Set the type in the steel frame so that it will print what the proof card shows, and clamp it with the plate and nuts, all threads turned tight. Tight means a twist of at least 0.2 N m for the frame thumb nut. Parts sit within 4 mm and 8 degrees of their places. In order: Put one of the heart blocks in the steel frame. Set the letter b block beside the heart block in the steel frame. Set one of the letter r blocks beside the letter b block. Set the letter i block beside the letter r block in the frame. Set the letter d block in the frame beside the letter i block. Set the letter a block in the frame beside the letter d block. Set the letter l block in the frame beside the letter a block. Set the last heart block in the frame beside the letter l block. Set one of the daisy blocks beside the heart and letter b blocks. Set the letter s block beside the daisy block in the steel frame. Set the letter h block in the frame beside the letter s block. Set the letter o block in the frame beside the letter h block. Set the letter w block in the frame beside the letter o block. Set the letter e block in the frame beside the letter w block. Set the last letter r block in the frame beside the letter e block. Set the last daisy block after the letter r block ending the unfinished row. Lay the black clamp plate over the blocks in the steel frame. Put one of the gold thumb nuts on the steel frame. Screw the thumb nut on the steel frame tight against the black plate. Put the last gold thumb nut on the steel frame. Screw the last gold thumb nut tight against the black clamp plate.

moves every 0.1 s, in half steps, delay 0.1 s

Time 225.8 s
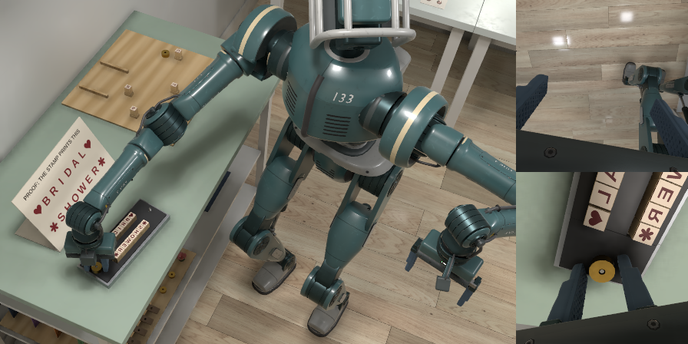C552 R423860447500600500600500504034e461795511 L608793407501600501421500562110e667770439

R500500500502414501500
R500500500502414501500
R498500499500414500500e504500497
R500500500500434500478
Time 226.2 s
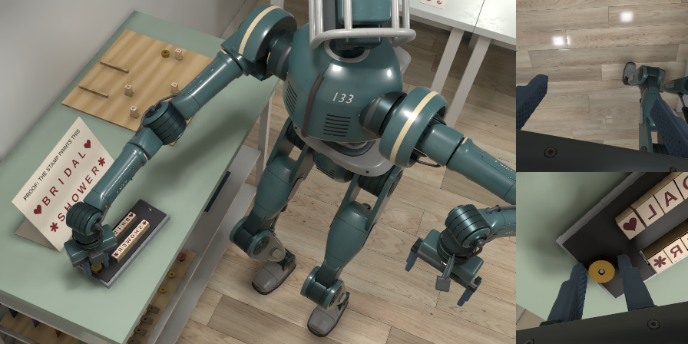C552 R423860447500600500580500560034e461794511 L608793407501600501421500562110e667770439

R502502501500468500500
R500500500
hold
R500500500500508500500
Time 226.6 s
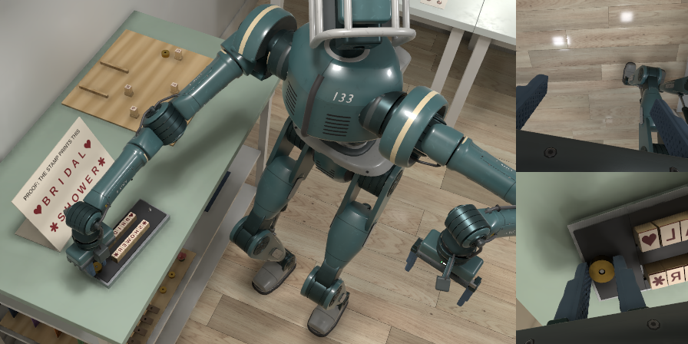C552 R423860447500600500559500581025e461794511 L608793407501600501421500562110e667770439

R500500500500520500500
R500500500500530500500
R500500500500534500500
R500500500500534500500
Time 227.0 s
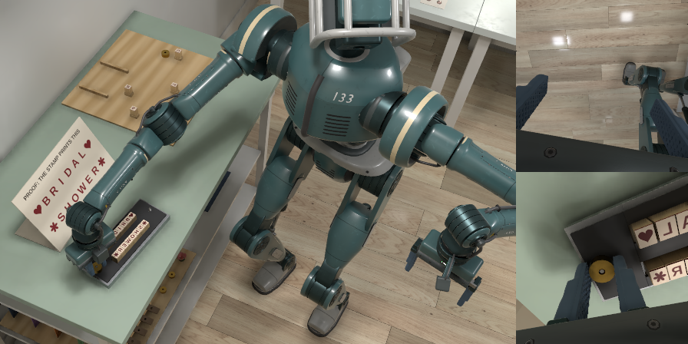C552 R423860447500600500568500573025e461794511 L608793407501600501421500562110e667770439

R500500500500532500500
R500500500500532500500
R500500500500532500500
R500500500500532500500
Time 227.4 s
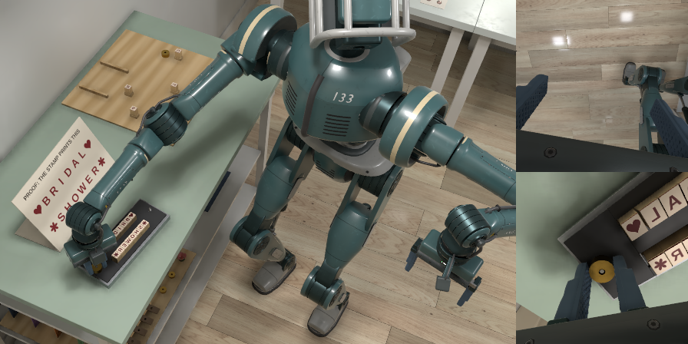C552 R423860447500600500583500555025e461794510 L608793407501600501421500562110e667770439

R500500500498532499500
R500500500498532499500
R500500500500532500500
R500500500500534500500
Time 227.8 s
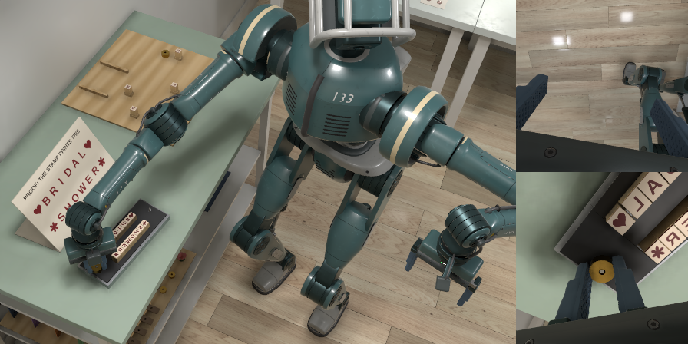C552 R423860447500600500594500535024e461795510 L608793407501600501421500562110e667770439

R500500500500534500500
R500500500500530500500
R500500500500520500500
R500500500500514500500
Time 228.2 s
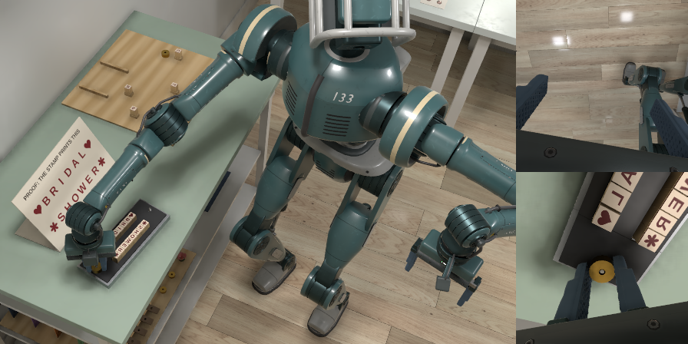C552 R423860447500600500599500512025e462794510 L608793407501600501421500562110e667770439

R500500500500512500500
R500500500500512500500
R500500500500512500500
R500500500500510500500
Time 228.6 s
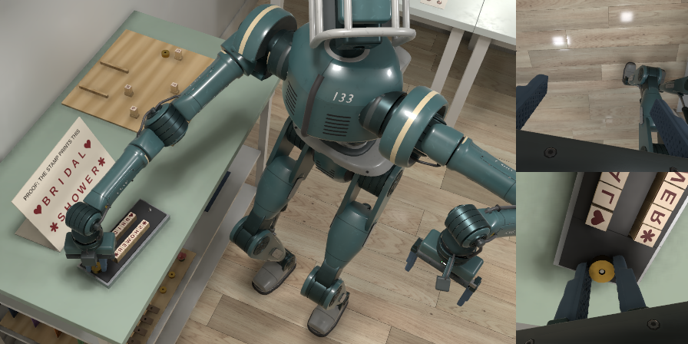C552 R423860447500600501600500503025e462794510 L608793407501600501421500562110e667770439

hold
hold
R500500500500500500510
R500500500500500500509
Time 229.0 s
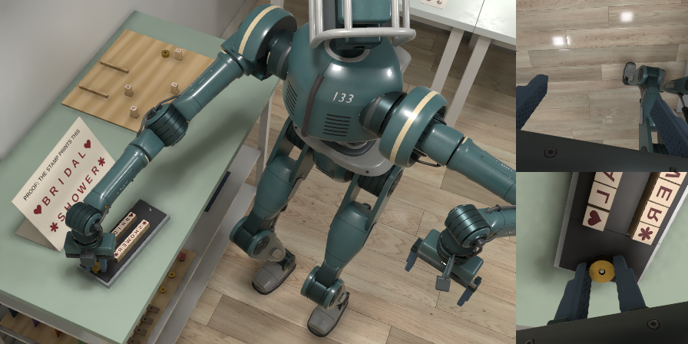C552 R423860447500600501600500499025e462794510 L608793407501600501421500562110e667770439

hold
hold
R498500499500494500500
R498500499500456500500
